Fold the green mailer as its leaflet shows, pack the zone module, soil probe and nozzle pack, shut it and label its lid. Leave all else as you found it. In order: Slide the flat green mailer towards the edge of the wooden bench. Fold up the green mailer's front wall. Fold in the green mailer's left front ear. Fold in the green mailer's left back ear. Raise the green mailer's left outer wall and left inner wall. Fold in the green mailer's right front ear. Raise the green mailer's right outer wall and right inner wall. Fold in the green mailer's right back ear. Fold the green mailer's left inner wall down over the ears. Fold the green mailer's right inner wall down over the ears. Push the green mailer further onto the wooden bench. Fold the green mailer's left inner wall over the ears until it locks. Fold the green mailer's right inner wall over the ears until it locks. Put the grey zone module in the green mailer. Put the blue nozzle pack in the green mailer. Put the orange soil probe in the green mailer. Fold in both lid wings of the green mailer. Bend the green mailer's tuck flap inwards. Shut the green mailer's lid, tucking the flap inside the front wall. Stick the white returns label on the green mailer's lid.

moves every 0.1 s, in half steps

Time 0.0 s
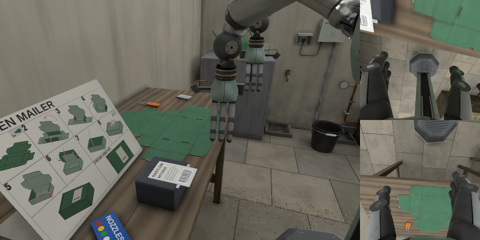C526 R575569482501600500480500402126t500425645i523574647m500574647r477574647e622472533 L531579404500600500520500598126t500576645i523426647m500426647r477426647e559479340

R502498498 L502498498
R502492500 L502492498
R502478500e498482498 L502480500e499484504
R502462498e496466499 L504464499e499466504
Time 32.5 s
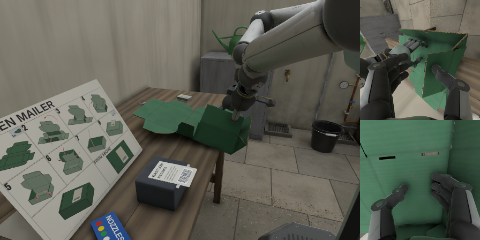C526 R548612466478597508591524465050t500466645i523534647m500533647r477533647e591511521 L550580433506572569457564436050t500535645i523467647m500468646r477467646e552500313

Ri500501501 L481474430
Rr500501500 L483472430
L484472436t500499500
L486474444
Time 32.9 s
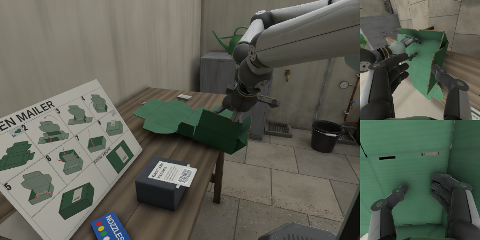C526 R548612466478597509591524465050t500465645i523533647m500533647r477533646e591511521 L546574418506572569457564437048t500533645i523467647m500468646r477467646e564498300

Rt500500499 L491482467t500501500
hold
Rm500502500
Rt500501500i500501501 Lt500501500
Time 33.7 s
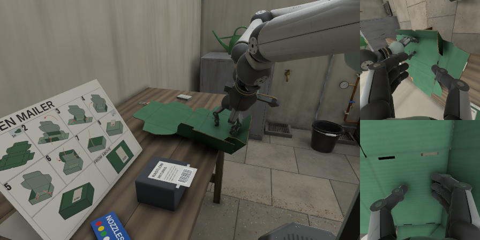C526 R548613466483598507592518464051t500465645i523533647m500534646r477533646e591511521 L544572415508574567452562438049t500534645i523467647m500468646r477467646e565497299

R495502507490500473500 L485506536486530511500e441476560
R496488509492500479500 L485504534488528513500e449476560
R496466511493500487500m500499500 L489504533488528513500
R499442513e500454508 L491504533488528513500
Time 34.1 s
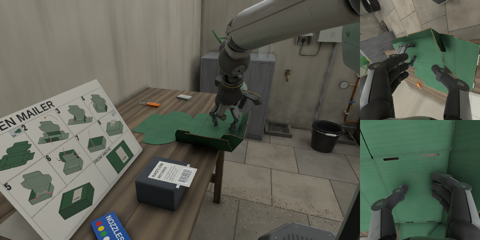C526 R546609468499600501593501463051t500466645i523534648m500535647r477533647e590509520 L540574422515581557434551445049t500534645i523467647m500468646r477467646e553491313

R504424520498498498500i500499499e503426516 L491504533488528513500
R510418527500500498500m500499500e508416517 L489506533489528515500
R514422530498504498500e517418523 L487506533489528515500
R518438527495512497500e521434524 L485504534486528513500
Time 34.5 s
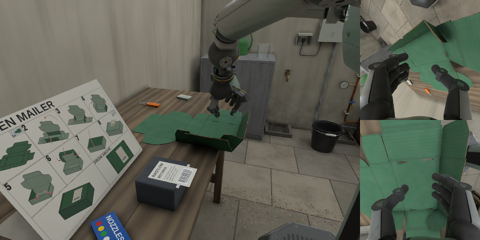C526 R548593473500600499593500463050t500466645i523533647m500534647r477533647e593492524 L537575429518587547418539458049t500534645i523467647m500468646r477467646e545487327

R523462520491520496500e525470530 L487506533486528513500
R527482513487526495500e528498535 L489506533488528513500
R529494510484528493500e528514535 L489506533488528513500
R528500508484530491500 L490510531488528513500
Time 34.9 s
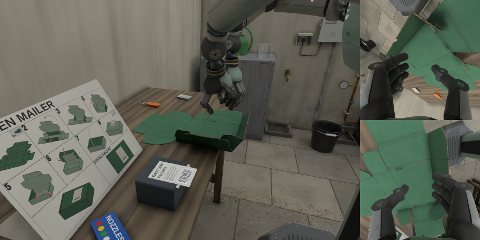C526 R553587476503599490584492447050t500466645i523533647m500534647r477533647e599488532 L533577436518592534408528474049t500534645i523467647m500468646r477467646e540482344

R528500506484532493500 L495512526488528513500
R530500506484532493500 L500518520488528513500
R530500506484530493500 L503522516488528513500
R528500506484530493500 L505524513489530515500
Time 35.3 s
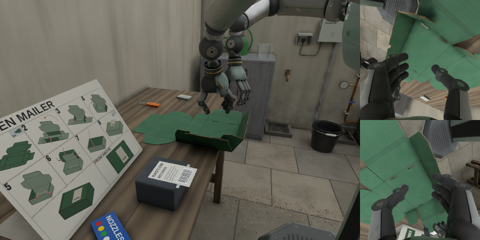C526 R559588477504597477568480430050t500466645i523533647m500534647r477533647e608493541 L533581441516596522402518493049t500534645i523467647m500468646r477467646e538480358

R528500506484532493500 L506526511489528515500
R530500506484532493500 L508528510488528513500
R530500506484530493500 L510530510488528513500
R530500506484530491500 L508530510488528513500
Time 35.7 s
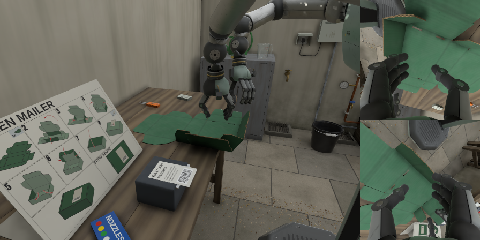C526 R565588479502594465549468419050t500466645i523533647m500534647r477533647e618498549 L534588444509599511401508514049t500534645i523467647m500468646r477467646e539479370

R528500506482532494500 L508530510488528513500
R528500506484532493500 L509534506488526513500
R530500506484530493500 L513540505490522512500e510510555
R529500504484530493500 L516552501493516508500
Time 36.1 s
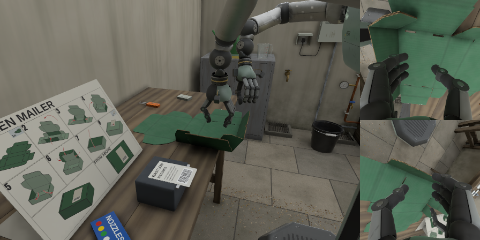C526 R571588480497589454526456414050t500466645i523533647m500533647r477533647e631502555 L536596446501600501405501533049t500534645i523467647m500468646r477467646e540481383

R529500504484532493500 L517564494497508503500
R529500502484532493500 L514564491
R527500502484530493500 L512554491500500502500
R528500504484530493500 L509538494503500503500
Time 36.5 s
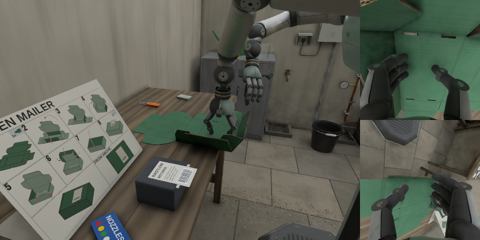C526 R577588481489583445503445417050t500466645i523533647m500533647r477533647e645506559 L538609445500600499407500536049t500534645i523467647m500468646r477467646e540489387

R529500504484532493500 L505522497503500505500
R529500504485530495500 L503510497504500509500e496518493
R529504502485528497500 L505506497505500515500e496518489
R529516500490524500500 L505508495506500517500
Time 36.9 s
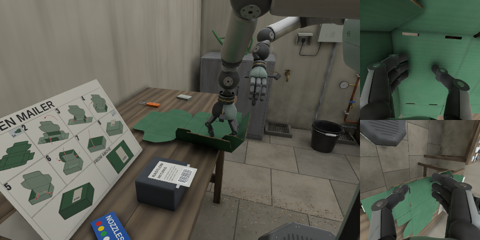C526 R583589482479576439482436426050t500466645i523533647m500533647r477533647e660507561 L539612445493600502407492536049t500535645i523467646m500468646r477467646e539492385

R525534501496518511500 L503510497506500517500m500499501e497522495
R523552501500510520500 L503510497506500517500e496528491
R522564499506504529500 L503512495508500517500i500500501e496524491
R518558498510502527500 L502514498505500513500m500498501r500499501e499522496
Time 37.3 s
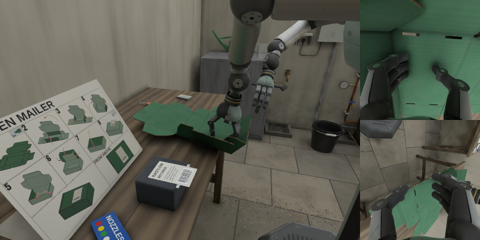C526 R588600482464572441485433427050t500466645i523533647m500533647r477533647e670510560 L540612444480598507409479536049t500535645i523467646m500468646r477468646e539495383

R508526498 L500514498502500508500r500499501e501516504
R502506498503500503500 Lt500500501
hold
Lm500497501
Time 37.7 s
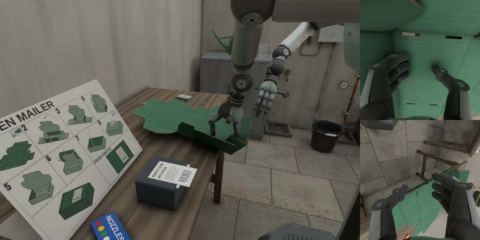C526 R589603482459572444488435425050t500466645i523533647m500533647r477533647e671511560 L540612444477597508410476536049t500535645i523467646m500468646r477468646e539496383

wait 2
R498498498 L498514498
Lm500496501r500498501
R498498498
Lr500498502
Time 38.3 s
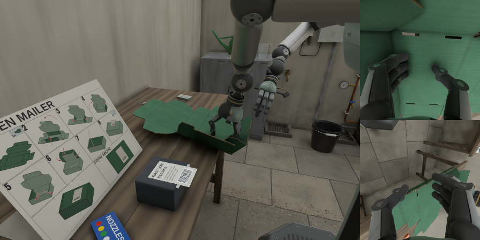C526 R589603482459572444488435425050t500466645i523533647m500533647r477533647e671511560 L540612444477597508410476536049t500535645i523467646m500468646r477467646e539496383

Li500500501
R497500497
R482518494 Lm500496501
R465536491500500502500
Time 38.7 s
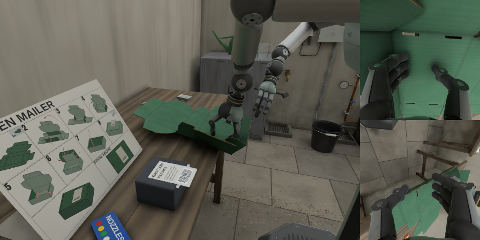C526 R587605482459572444488435425050t500466645i523533647m500533647r477533647e669513560 L540612444477597508410476536050t500535645i523467647m500467647r477467647e539496383

R456524495
R455496499
R453472500
R454462495t500499500 Lt500501500
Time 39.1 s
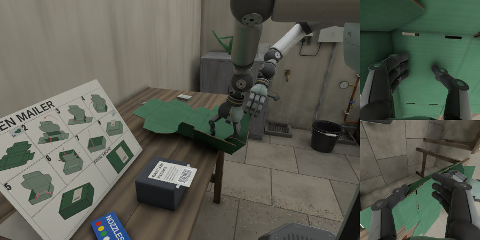C526 R578605481458572444489435425050t500466645i523533647m500533647r477533647e661515560 L540612444478597508410476536050t500534645i523467647m500466647r477467647e539496383

R452460486 Lr500497501
R453466473t500500499e452494496
R459474460
R467484450t500502499 Lm500498500
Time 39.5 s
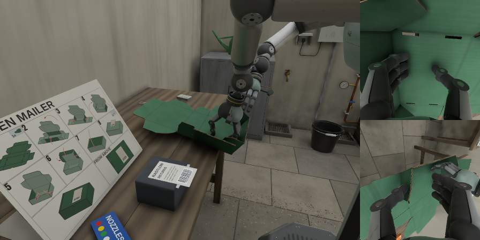C526 R569599478458572444489435425053t500463645i523533647m500533647r477533647e652515559 L540612444478597508410476536050t500534645i523467647m500466647r477467647e539495383

R478496445t500503499 Lr500497500
R486504446t500504499
R495510450
R501514457t500503500 Li500501500
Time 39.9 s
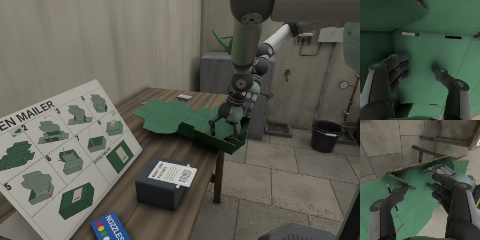C526 R564599465458572444489435425051t500465644i523533647m500533647r477533647e643519556 L540612444477597508410476536050t500534645i523467647m500466647r477467646e539495383

R504510472
Lm500499501
Lr500497501
R500500502
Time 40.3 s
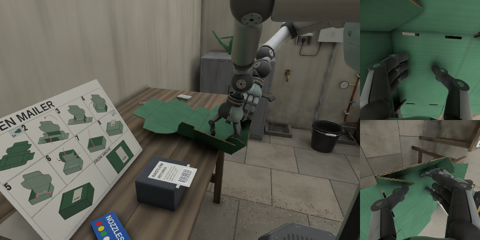C526 R565600462458572444489435425049t500467644i523533647m500533647r477533647e641520555 L540612444477597508410476536050t500534645i523467646m500466646r477467646e539496383

R502484512t500500501
R503464526
R505452534
R507450533
